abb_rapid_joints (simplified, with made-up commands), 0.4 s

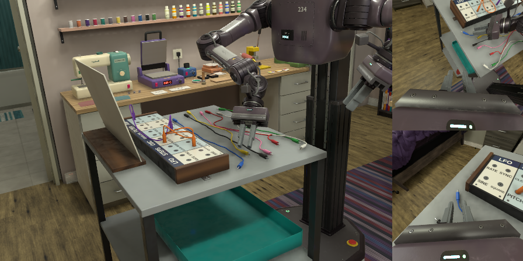R joints 70 8 -95 83 -31 -45 -73, 566 162 56, 64 37 -67, 50 -86 0, 19. L joints 100 95 -90 99 -76 26 -122, 448 432 207, 32 -45 -83, -69 -71 12, 22. Torso joints 784. Base. Camera 1323 942 491, -56 -76 -33, -79 61 -6
T_ROB_R: MoveAbsJ [70.1,7.6,-95.2,82.8,-31.2,-44.8,-73.0], v10, fine, tool0;
T_ROB_R: g_MoveTo 19.3;
T_ROB_L: MoveAbsJ [99.8,94.8,-90.1,99.1,-76.2,25.8,-122.5], v10, fine, tool0;
T_ROB_L: g_MoveTo 22.3;
Set_torso [784.4];
Set_base [0.0,0.0,0.0];

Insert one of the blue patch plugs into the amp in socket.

T_ROB_R: MoveAbsJ [70.0,7.2,-95.5,81.8,-30.6,-44.3,-73.4], v10, fine, tool0;
T_ROB_L: MoveAbsJ [99.8,94.7,-90.1,99.1,-76.2,25.8,-122.5], v10, fine, tool0;
Set_base [0.0,-0.1,0.0];
